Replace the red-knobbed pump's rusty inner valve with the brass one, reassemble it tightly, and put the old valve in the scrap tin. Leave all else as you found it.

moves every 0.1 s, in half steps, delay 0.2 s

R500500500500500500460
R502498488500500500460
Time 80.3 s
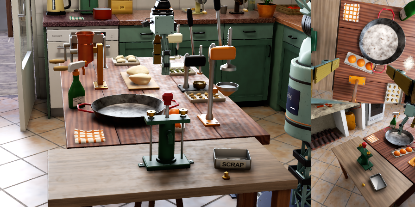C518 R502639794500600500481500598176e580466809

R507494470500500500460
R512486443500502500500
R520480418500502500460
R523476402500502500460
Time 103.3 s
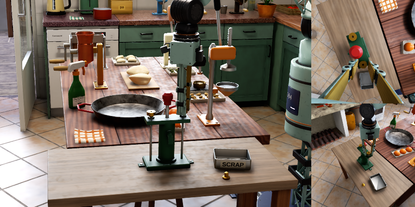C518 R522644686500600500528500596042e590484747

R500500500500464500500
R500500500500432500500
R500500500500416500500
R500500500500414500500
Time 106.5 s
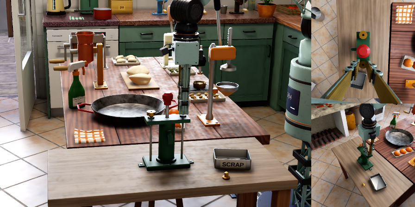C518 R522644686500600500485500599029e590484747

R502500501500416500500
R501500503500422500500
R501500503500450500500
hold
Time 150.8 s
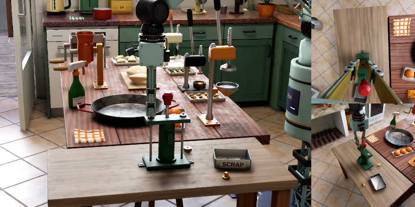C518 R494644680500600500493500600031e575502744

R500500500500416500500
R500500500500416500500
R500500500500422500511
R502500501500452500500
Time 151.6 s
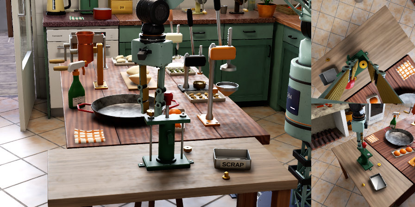C518 R494644680500600500419500559042e575502744

R500500500500586500500
R500500500500584500500
R500500500500584500500
R500500500500584500500
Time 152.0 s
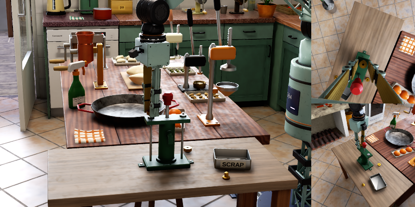C518 R494644680500600500467500594042e575502744

R500500500500584500500
R500500500500584500500
R500500500500578500470
R500500500500546500500
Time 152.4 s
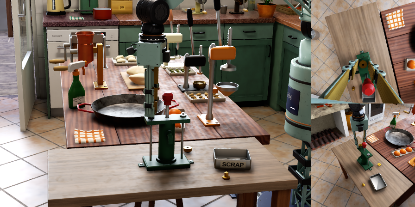C518 R494644680500600500528500596042e575502744

R500500500500508500500
R500500500500464500500
R500500500500432500500
R500500500500418500500
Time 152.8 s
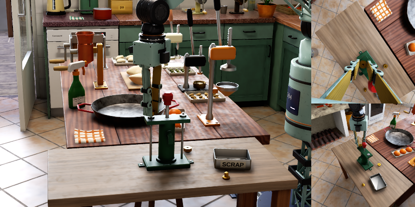C518 R494644680500600500550500587031e575502744

R500500500500416500500
R500500500500416500500
R500500500500416500500
R500500500500416500500
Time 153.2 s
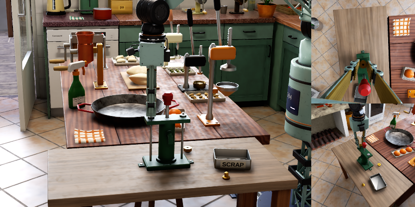C518 R494644680500600500493500600031e575502744

R500500500500416500500
R500500500500416500500
R500500500500422500511
R500500500500452500500
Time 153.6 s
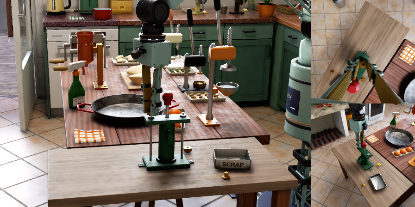C518 R494644680500600500437500577031e575502744

R500500500500490500500
R500500500500534500500
R500500500500568500500
R500500500500584500500
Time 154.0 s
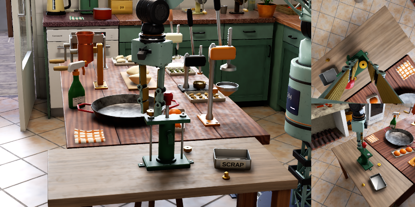C518 R494644680500600500419500559042e575502744

R500500500500586500500
R500500500500584500500
R500500500500584500500
R500500500500584500500
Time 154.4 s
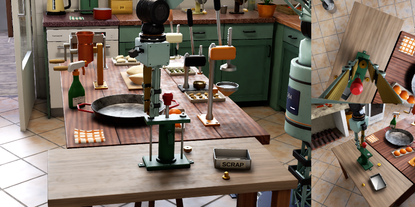C518 R494644680500600500460500591042e575502744

R500500500500584500500
R500500500500584500500
R500500500500578500470
R500500500500548500500
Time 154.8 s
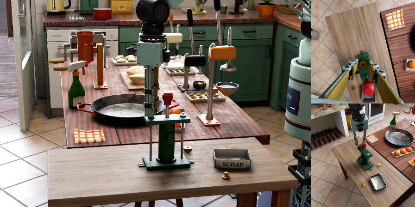C518 R494644680500600500528500596042e575502744

R500500500500508500500
R500500500500464500500
R500500500500432500500
R500500500500418500500
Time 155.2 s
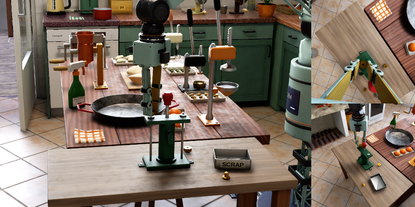C518 R494644680500600500550500587031e575502744

R500500500500414500500
R500500500500416500500
R500500500500416500500
R500500500500416500500
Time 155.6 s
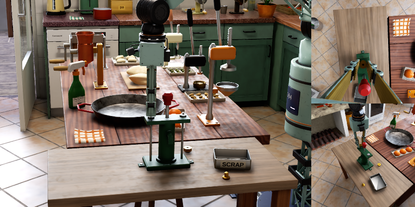C518 R494644680500600500493500600031e575502744

R500500500500416500500
R500500500500416500500
R500500500500422500500
R500500500500450500500
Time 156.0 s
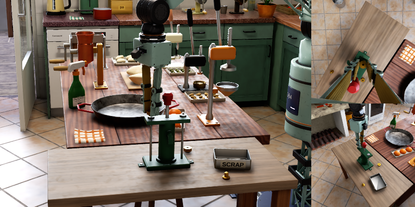C518 R494644680500600500443500582031e575502744

hold
hold
R500500500500500500500
hold
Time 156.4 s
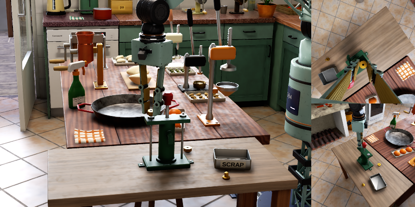C518 R494644680500600500416500555031e575502744

R500500500500500500511
R500500500500502500500
R500500500500510500500
R500500500500538500500
R500500500500566500500
R500500500500582500500
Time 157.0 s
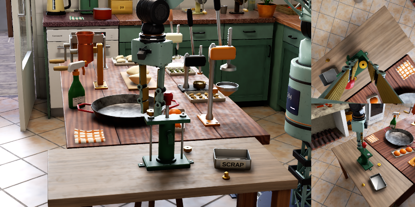C518 R494644680500600500420500560042e575502744

R500500500500584500500
R500500500500584500500
R500500500500584500500
R500500500500584500500
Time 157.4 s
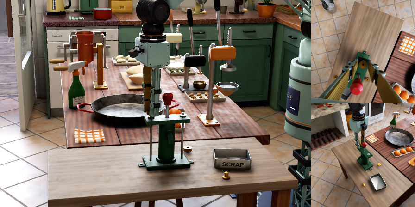C518 R494644680500600500467500594042e575502744

R500500500500584500500
R500500500498584499500
R500500500498578499470
R499500502500548500500
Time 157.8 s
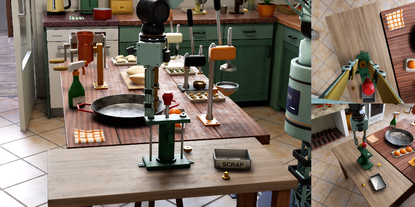C518 R494644680500600500520500598042e575502744

R500500500500508500500
R502500501500464500500
R502500501500432500500
R502500501500416500500
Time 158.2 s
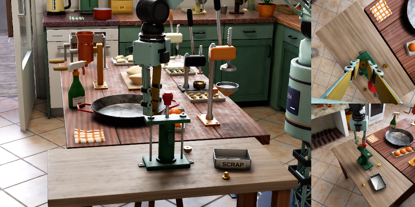C518 R494644680500600500550500587031e575502744

R502500501500414500500
R502500501500414500500
R502500501500414500500
R502500501500414500500
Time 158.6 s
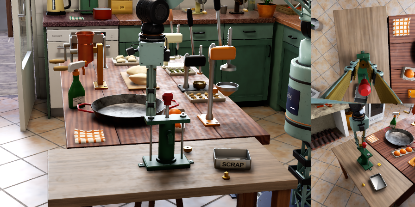C518 R494644680500600500494500600031e575502744

R502500501500414500500
R502500501500414500500
R502500501502420501511
R502500501502452501500
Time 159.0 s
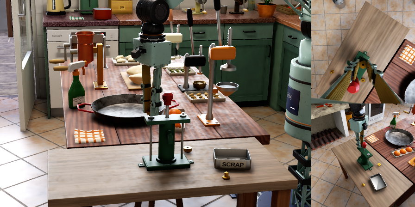C518 R494644680500600499437500577031e575501744

R502500501500490500500
R502500501500534500500
R500500500500566500500
R498500499500582500500
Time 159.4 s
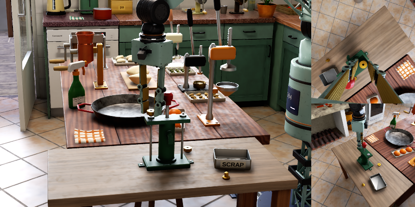C518 R494644680500600500418500557042e575501744

R498500499500584500500
R500500500500584500500
R502500501500584500500
R500500500500584500500
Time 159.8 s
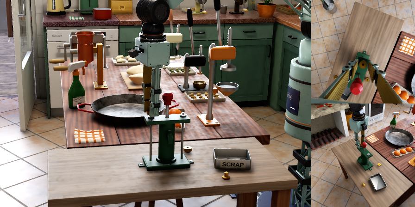C518 R494644680500600500459500591042e575502744

R500498500500584500500
R500500500500584500500
R500500500500578500470
R500500500498548499500
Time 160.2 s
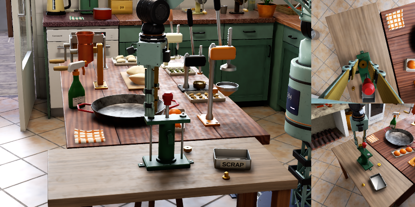C518 R494644680500600500528500596042e575502744

R500500500498510499500
R499500502500464500500
R500500500502432501500
R500500500500416500500
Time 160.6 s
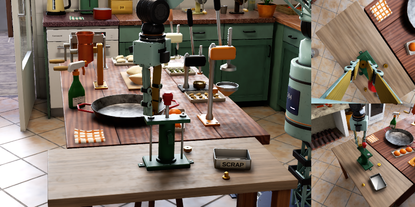C518 R494644680500600500551500586031e575501744

R500500500500414500500
R500500500500416500500
R500500500500416500500
R500500500500416500500
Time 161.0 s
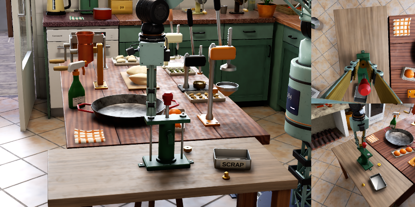C518 R494644680500600500493500600031e575502744

R500500500500416500500
R500500500499416502500
R500500500500422500511
R500500500500452500500
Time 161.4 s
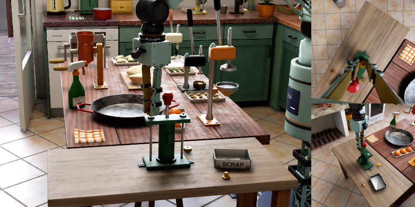C518 R494644680500600500436500577031e575502744

R500500500500490500500
R500498500500536500500
R500500500500568500500
R500500500500582500500
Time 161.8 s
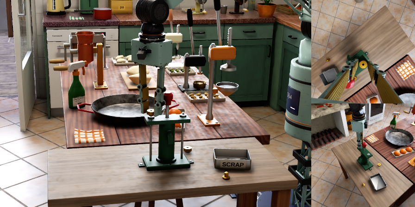C518 R494644680500600500419500559042e575502744

R500500500500584500500
R500500500500586500500
R500500500500584500500
R500500500500584500500
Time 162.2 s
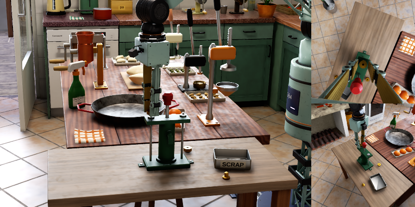C518 R494644680500600500459500591042e575502744

R500500500500584500500
R500500500500584500500
R500500500500578500470
R500500500500548500500
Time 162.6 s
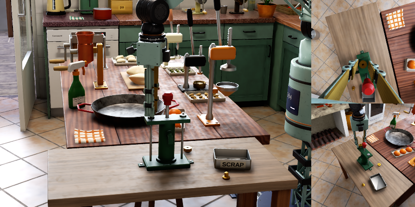C518 R494644680500600500528500596042e575501744

R500500500500510500500
R500500500500464500500
R500498500500430500500
R500498500500416500500
